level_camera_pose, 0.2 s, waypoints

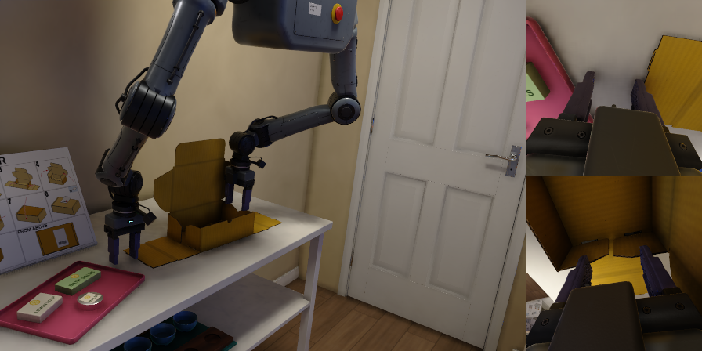R -42 524 1535, -1 100 1, -75 -1 66, 67. L -328 587 1198, -1 100 -2, 66 2 75, 52. Base. Camera 610, 2 26 96, 100 -9 0
R490631634499600501425499566067 L418647550499600498566502575052 B500500500

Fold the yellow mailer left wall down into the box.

R491633633500600500425500566068 L419649549499600498565502576052
